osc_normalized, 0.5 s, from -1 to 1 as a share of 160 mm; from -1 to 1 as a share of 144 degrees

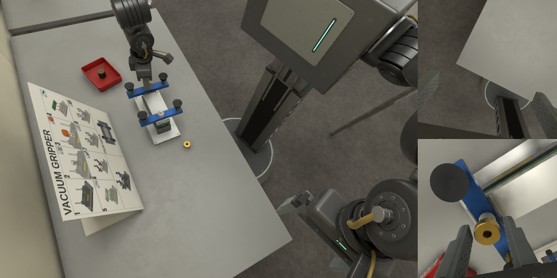R 440 -302 150, 0 0 -100, 56 83 -1, 37. L 533 342 434, 0 0 -100, 0 -100 0, 110. Base. Camera 714 206 840, -38 -25 -89, -73 67 12

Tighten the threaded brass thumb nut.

[0.001, 0.001, -0.002, 0.000, -0.001, -0.340, 0.68, 0.000, 0.000, 0.000, 0.000, 0.000, 0.000, -1.00, 0.000, 0.000, 0.000]
